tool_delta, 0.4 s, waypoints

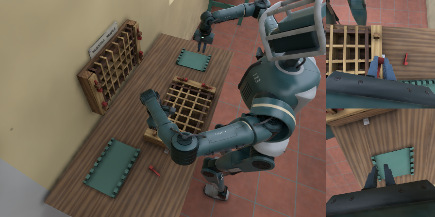R 245 866 1069, 0 100 0, -93 0 38, 19. L 28 889 508, 38 88 -27, -58 0 -82, 15. Base. Camera 1039, 1 81 59, 100 -1 0

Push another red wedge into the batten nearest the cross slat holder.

R500500500 L478498554505500492485 B500500500
